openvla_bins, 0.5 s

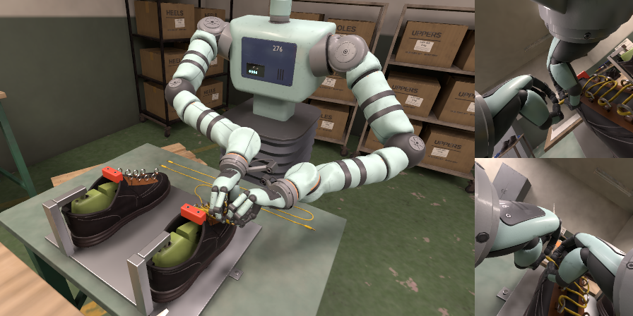R -28 129 524, -7 99 -12, -43 -14 -89, 0, tips 15 31 91, 16 46 93, 5 37 63. L -13 129 511, -70 71 -10, 35 46 82, 0, tips 15 -31 91, 17 -43 91, 6 -37 55. Base. Camera 491, 6 -86 -50

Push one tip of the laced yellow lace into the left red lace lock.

128 128 128 128 128 128 1 129 136 122 129 121 122 128 128 124 128 128 128 128 128 128 2 128 128 128 128 127 129 128 128 128 128 128 128
